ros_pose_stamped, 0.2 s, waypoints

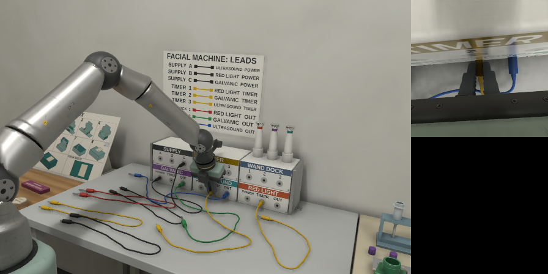R 700 -141 34, 45 4 -89, 10 -100 0, 11. Base. Camera -272 -705 509, 82 51 -25, 53 -84 4
pose: {position: {x: 0.6998, y: -0.1413, z: 0.0340}, orientation: {x: -0.971, y: -0.046, z: -0.233, w: 0.011}}
gripper: {position: 0.0111}
base: {forward: 0.0000, left: 0.0000, turn_left: 0.000}

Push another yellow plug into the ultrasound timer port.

pose: {position: {x: 0.6992, y: -0.1407, z: 0.0341}, orientation: {x: -0.971, y: -0.046, z: -0.232, w: 0.012}}
gripper: {position: 0.0242}
base: {forward: 0.0001, left: -0.0001, turn_left: 0.000}
